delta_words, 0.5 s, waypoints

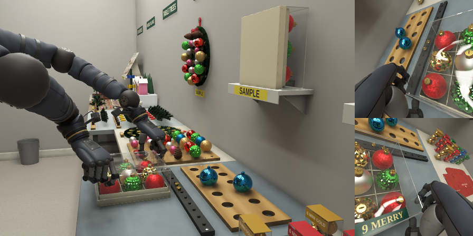R -211 330 790, -3 100 2, 89 3 -46, 17, tips 15 24 106, 17 69 107, 7 45 62, -10 43 56, -22 42 51. L -90 329 1030, -3 100 2, -89 -4 45, 18, tips 16 -24 106, 17 -70 108, 6 -45 63, -10 -43 56, -22 -42 51. Base. Camera 377, 0 18 98, 100 0 0

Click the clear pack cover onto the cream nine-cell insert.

R right 1 up 2 away 3 tipaway 0 close 15t503506498i501495498m500500501r500500500l501500500 L left 2 near 5 tipaway 0 close 15t503496498i500504499m500500500r500500499l501501500 B500500500
